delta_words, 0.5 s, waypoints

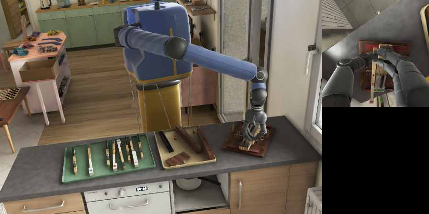R 415 1020 1565, -4 100 7, -88 -7 46, 4, tips 0 -14 176, 15 13 177, -15 13 178. Base. Camera 1131, -4 45 89, 100 8 0

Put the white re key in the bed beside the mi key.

R right 1 down 8 away 4 tipnear 4 cw 1 tipleft 2 close 4t500526487i500480491m500476488 B500500500
